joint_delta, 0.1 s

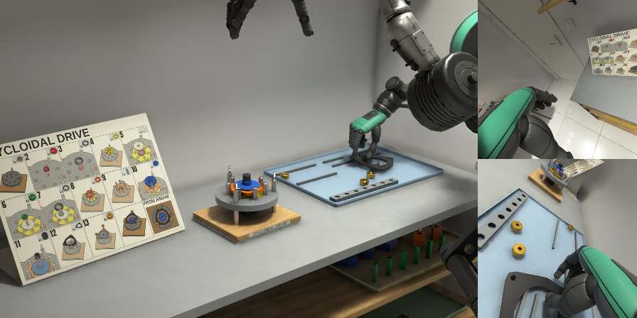R joints -23 48 54 54 90 -82 -92, 202 -688 840, 9 2 -100, 91 42 9, 15, tips 15 25 125, 15 68 125, 6 43 75, -10 40 66, -21 40 59. L joints 98 27 -38 79 52 -115 30, 540 188 1366, 0 1 -100, -100 0 0, 96, tips 15 12 123, 21 -106 124, 4 -106 125, -13 -107 122, -28 -104 102. Torso joints 329. Base. Camera 624 1385 1572, -3 -94 -34, -100 3 0

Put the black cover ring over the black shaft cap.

R508498489496495508502500t499500499i500500500m500500500r499500500l499500499 B500500500
